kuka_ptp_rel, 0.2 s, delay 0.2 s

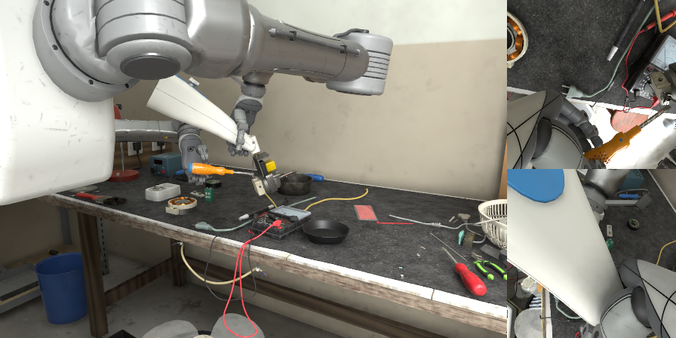R joints 76 39 -65 104 89 -81 30, 579 -18 221, -41 -23 -88, 53 73 -43, 4, tips 18 43 130, 25 66 133, 6 59 131, -11 67 129. L joints 50 41 -51 73 -67 90 -92, 542 63 170, -59 -81 -7, 0 -8 100, 17, tips 16 -33 133, 25 -64 135, 6 -67 134, -11 -66 131. Torso joints 674. Camera -220 -582 389, 82 53 -22, 54 -84 -1

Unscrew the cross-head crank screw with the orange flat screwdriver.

R: GRIP(0.0)
L: PTP_REL {A1 0.07, A2 -0.09, A3 -0.04, A4 -0.32, A5 0.00, A6 0.07, A7 -0.20}
L: GRIP(1.7)
